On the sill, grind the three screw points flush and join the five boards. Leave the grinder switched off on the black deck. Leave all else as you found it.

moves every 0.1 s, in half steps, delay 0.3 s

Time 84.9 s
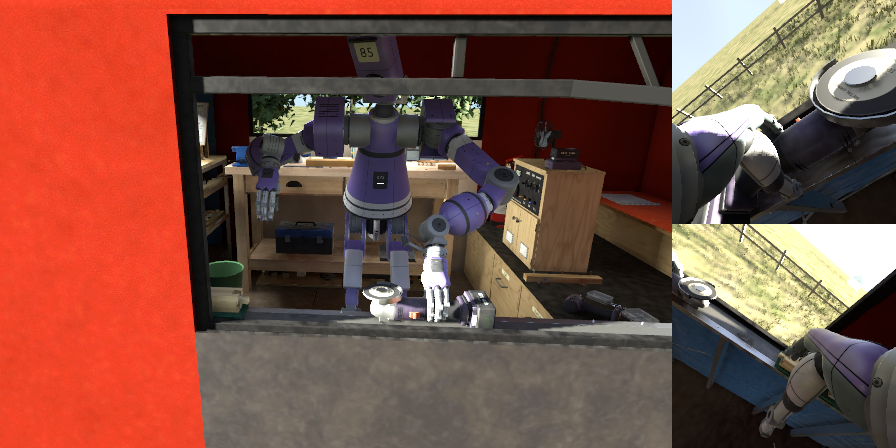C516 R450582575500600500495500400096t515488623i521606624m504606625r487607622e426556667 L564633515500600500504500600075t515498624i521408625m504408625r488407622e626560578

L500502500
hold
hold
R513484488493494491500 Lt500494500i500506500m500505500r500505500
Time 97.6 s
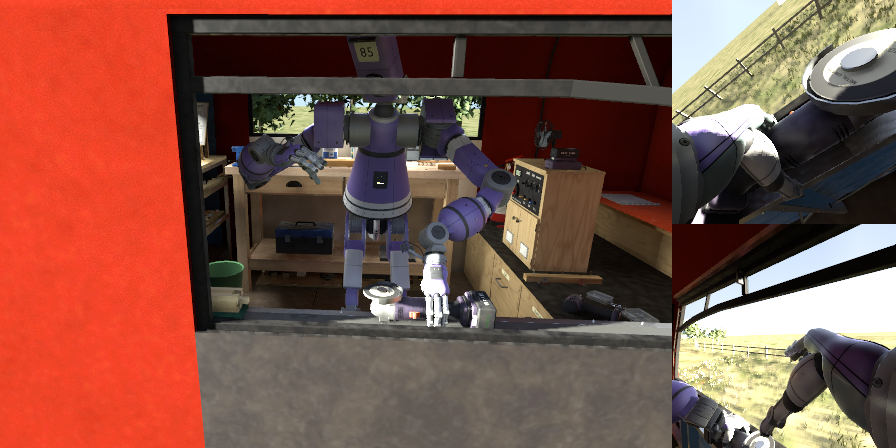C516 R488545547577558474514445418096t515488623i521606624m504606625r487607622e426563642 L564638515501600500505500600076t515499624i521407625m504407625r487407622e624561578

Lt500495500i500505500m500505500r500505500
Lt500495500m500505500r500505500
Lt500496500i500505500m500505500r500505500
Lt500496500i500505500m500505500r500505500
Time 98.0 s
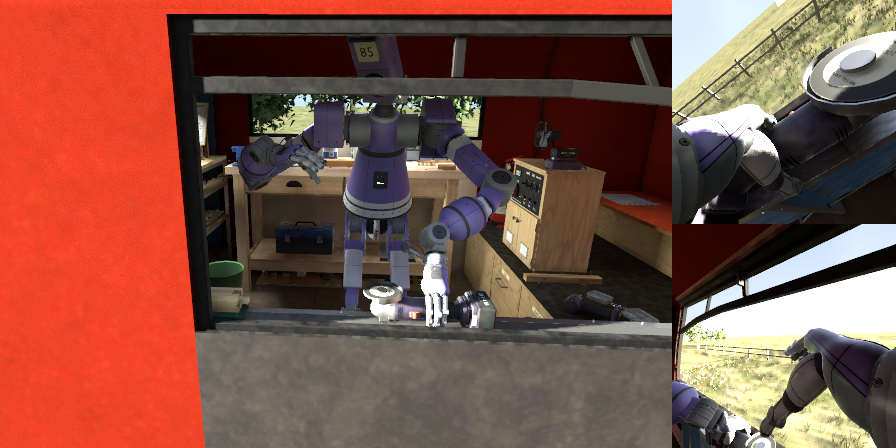C516 R488545547578557475515444418096t515488623i521606624m504606625r487607622e426564642 L564637515499600500506500600066t515494624i521412625m504413625r487412621e625561579

Lt500496500i500505500m500505500r500505500
Lt500496500i500505500m500505500r500505500
Lt500496500i500505500m500505500r500505500
Lt500496500i500505500m500505500r500505500
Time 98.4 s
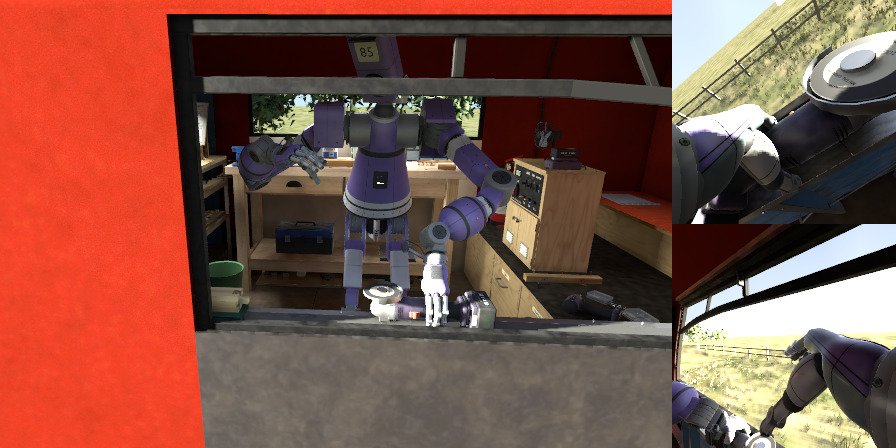C516 R488545547578557475515444418096t515488623i521606624m504606625r487607622e426564642 L564637515499600500506500600054t515488624i521419625m504419625r487418622e625561579

Lt500496500i500501500m500505500r500505500
L499500502t500496500i500499500m500505500r500505500
Lt500496500i500499500m500505500r500505500
Lt500496500m500505500r500505500
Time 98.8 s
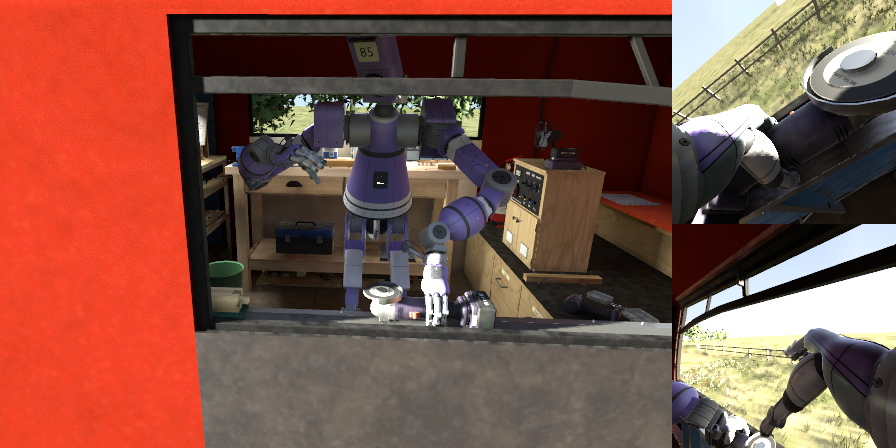C516 R488545547578557475515444418096t515488623i521606624m504606625r487607622e426564642 L564637515499600500506500600044t515484624i521424626m504425625r487425622e625561579

Lt500496500m500505500r500505500
Lt500496500m500505500r500505500
Lt500496500m500505500r501500500
Lt500493498i500505499m500501499r501502499
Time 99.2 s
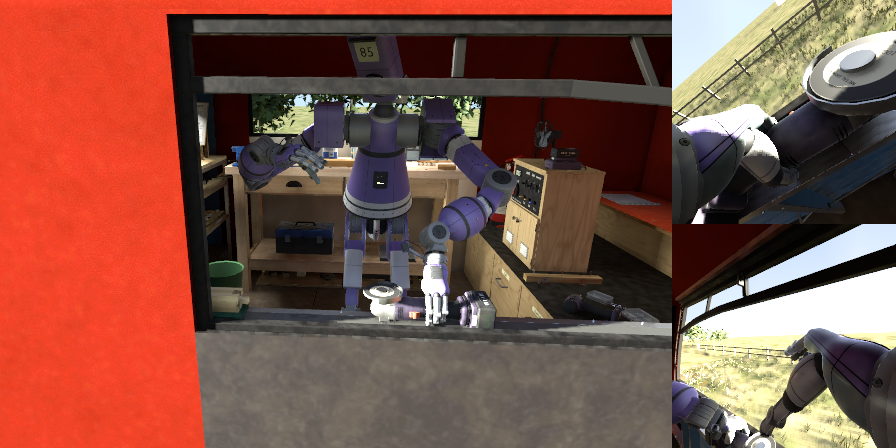C516 R488545547578557475515444418096t515488623i521606624m504606625r487607622e426564642 L564637515499600501506500600037t515479624i521422626m504432625r487431622e625561579

Lt502478494i500514498m500505498r501504499
Lt503465487i500522495m501509496r500506498
Lt504464485i499522494m501511495r500507498
L498498499t504464485i499522494m501511495r500507498
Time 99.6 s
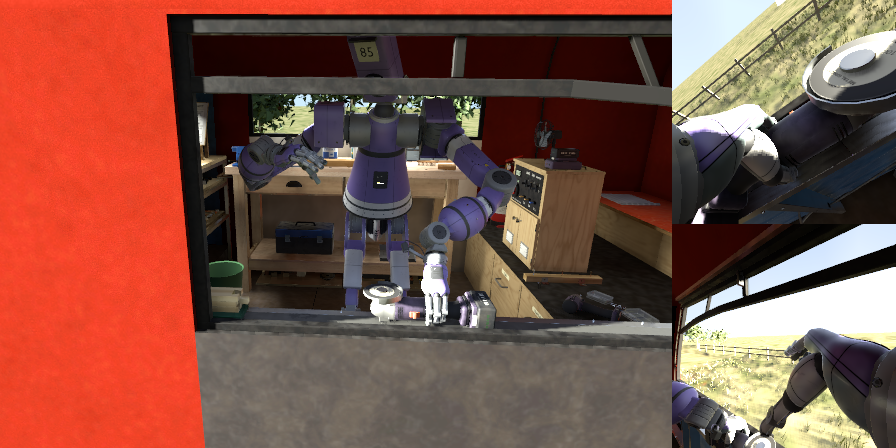C516 R488545547578557475515444418096t515488623i521606624m504606625r487607622e426564642 L564637515499600501506499600032t516476624i521424625m504434625r488431622e625561579

Li499520496
Lt504466486m500510496
Li500520496
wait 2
L497484501
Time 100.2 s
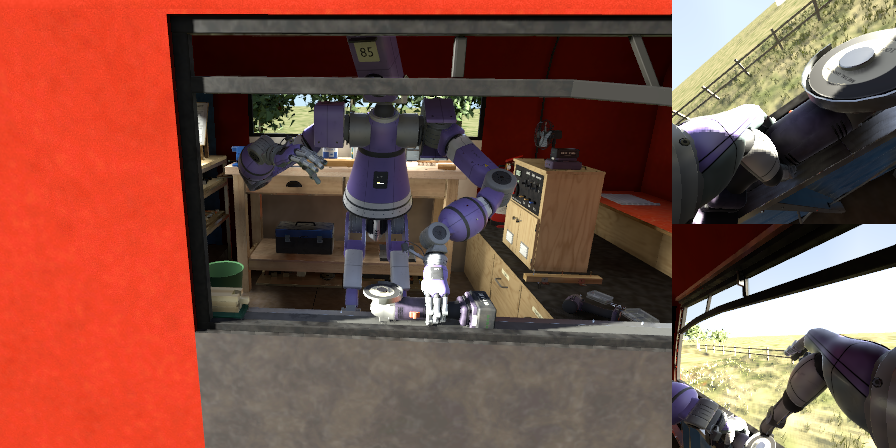C516 R488545547578557475515444418096t515488623i521606624m504606625r487607622e426564642 L564638516499600501506499600025t515472623i520427624m504437624r487433621e625561579

L499468504
L498446510498500499500
L498426516t503465485r500505499
L500418537
L503434557e534478512
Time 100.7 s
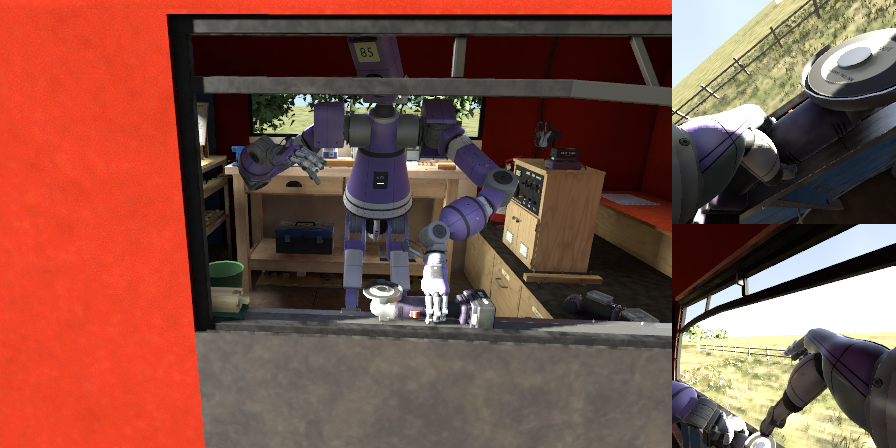C516 R488545546578557475515444418096t515488623i521606624m504606625r487607622e426564642 L564636517500600502506498600026t517472623i520426624m504436625r487434621e626561579

L504460577e533490520
L505476588e531498525
L504482586499500497500e526502526
L503482572e518502520
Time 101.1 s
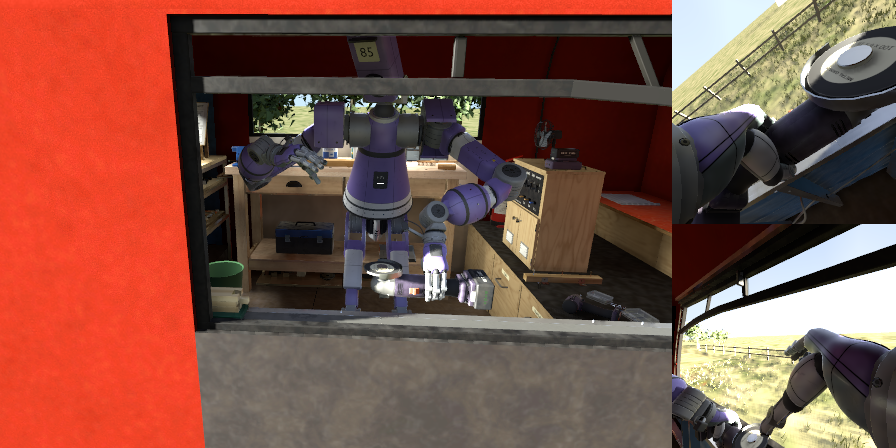C516 R488545546578557475515444418096t515488623i521606624m504606625r487607622e426564642 L565624526499600500506500600026t516472623i520426624m504436625r487433622e632557581

L501484550e512500513
L503486531e506498507
L501488513e502496501
Le499496497
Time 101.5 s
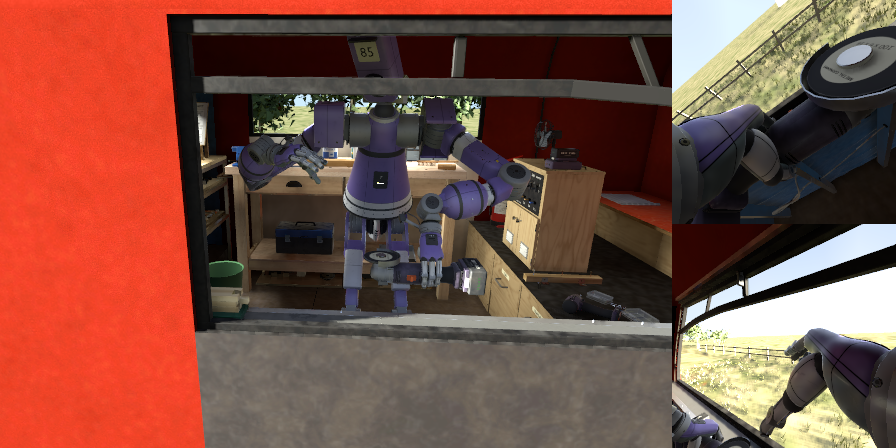C516 R488545547578557475515444418096t515488623i521606624m504606625r487607622e426564642 L566623543500600500505500600026t516472623i520426624m504436625r487433622e638557587

L498486499
hold
hold
hold
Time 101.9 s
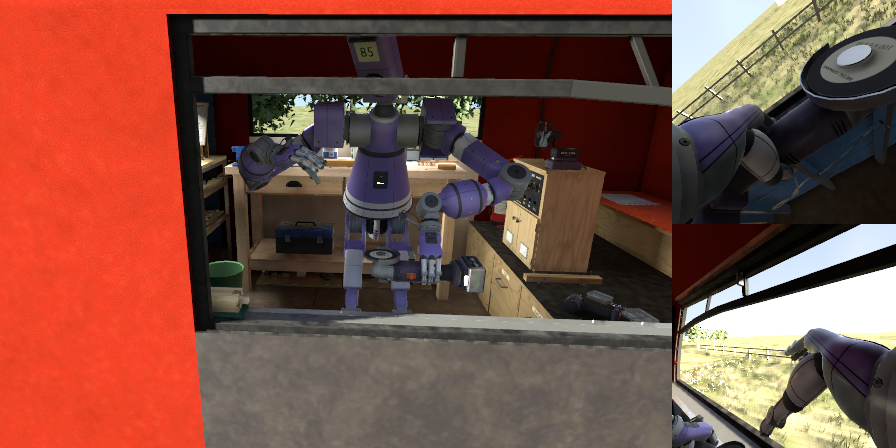C516 R488545546578557475515444418096t515488623i521606624m504606625r487607622e426564642 L566623546500600500505500600026t516472623i520426624m504436625r487433622e639558588

L476488506500500511500
L450488512503500525500e492510499
L421488520506500539500e485518500
L400488522508500551500e481528503
L395484525510500556500e479534509
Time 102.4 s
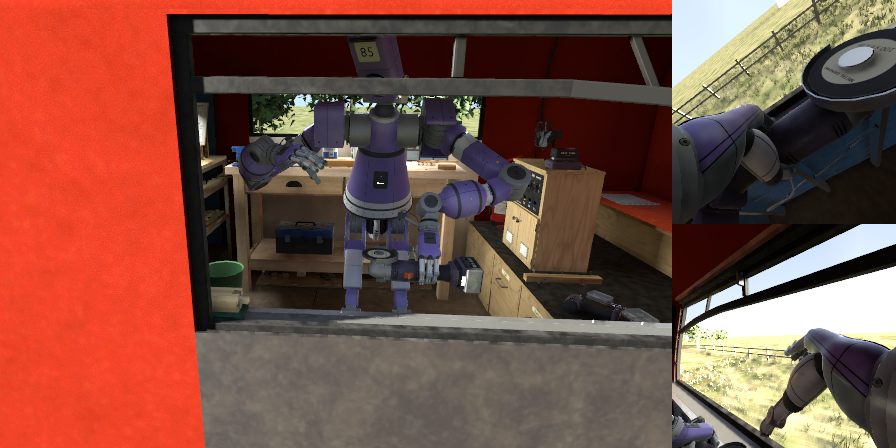C516 R488545546578557475515444418096t515488623i521606624m504606625r487607622e426564642 L562623546494600501505499600026t516472623i520426624m504436625r487433622e639558588

L402480525512498556500e480536513
L408470525511496558500e481534516
L412464525513496559500e480536518
L421458524514496557500e480536522
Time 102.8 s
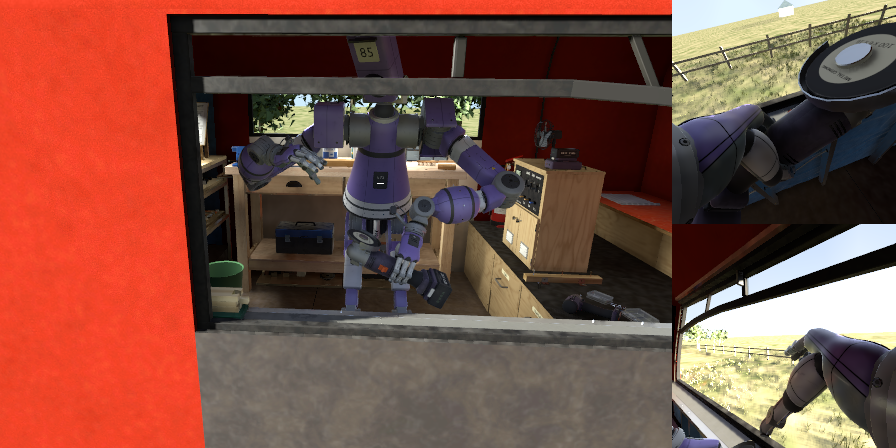C516 R488545546578557475515444418096t515488623i521606624m504606625r487607622e426564642 L540622551458591508506494600025t515472623i520426624m504436625r487432622e635565590

L428452523516496556500e481538527
L439448523517496554500e480538533
L447446520515494554500e479540537
L455442516514494555500e479540541
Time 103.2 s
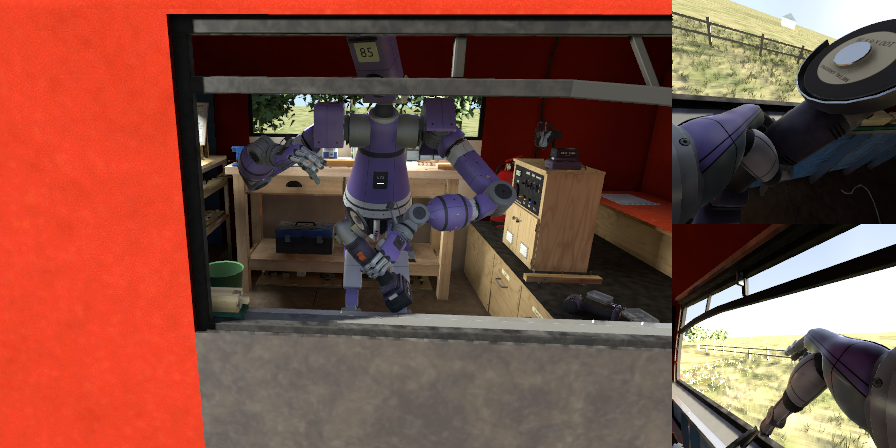C516 R488545546578557475515444418096t515488623i521606624m504606625r487607622e426564642 L521616556424563514507486599025t513471623i520426624m504436625r487431622e631573594

L464440516514496555500e478540545
L476438512515496554500e478538549
L485436511515496554500e476536555
L495434507512494555500e476532553
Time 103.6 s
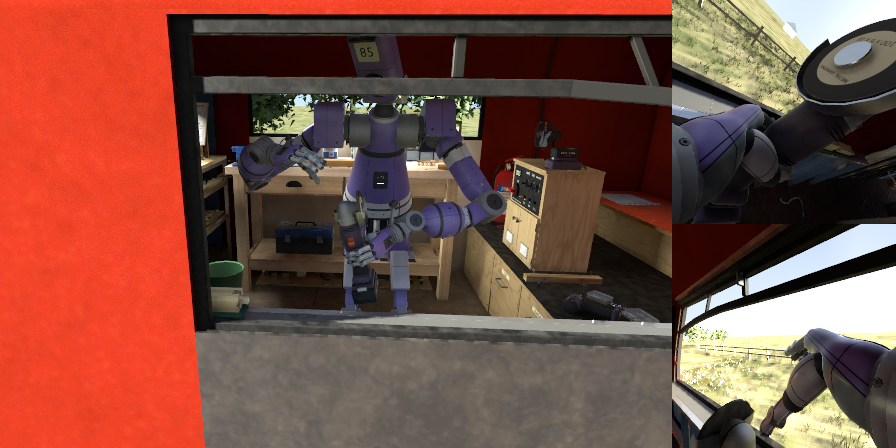C516 R488545547578557475515444418096t515488623i521606624m504606625r487607622e426564642 L509605559405525516511478597025t511471622i520426624m504435625r487431623e627582602

L505432504512494556500e475530552
L516436502511496554500
L527434498508494555500
L538436496505492556500
